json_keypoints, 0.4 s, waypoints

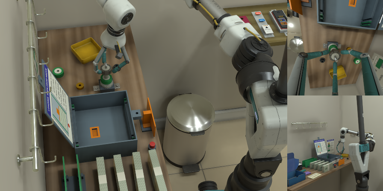R 543 -313 111, 18 -10 -98, 94 -28 20, 46, tips 0 -30 199, 25 15 199, -25 14 199. Base. Camera 495 790 1276, -5 -64 -77, -100 4 4
{"arm": {"points": [521.9, -301.8, 228.8, 512.5, -304.3, 104.8, 574.5, -322.5, 118.0], "thumb": [0.0, -30.0, 199.4], "index": [24.9, 14.6, 199.4], "middle": [-25.4, 14.5, 199.2]}, "base": [0.0, 0.0, 0.000]}

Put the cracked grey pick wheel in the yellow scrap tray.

{"arm": {"points": [521.9, -300.7, 225.3, 514.8, -303.6, 101.7, 572.5, -320.5, 114.0], "thumb": [0.0, -26.5, 199.6], "index": [22.1, 12.8, 199.9], "middle": [-23.4, 13.4, 199.4]}, "base": [0.2, 0.0, 0.000]}
